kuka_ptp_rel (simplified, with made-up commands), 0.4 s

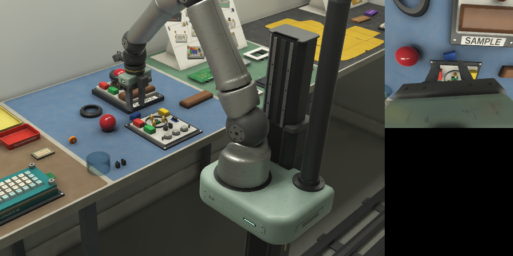R joints 81 25 -10 111 6 45 -13, 44 -471 58, 0 0 -100, -99 -13 0, 45. Torso joints 447. Base. Camera 1028 763 883, -62 -61 -50, -71 70 3

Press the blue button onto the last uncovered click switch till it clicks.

PTP_REL {A1 2.67, A2 1.93, A3 3.03, A4 -1.19, A5 -2.03, A6 -0.89, A7 -5.68}
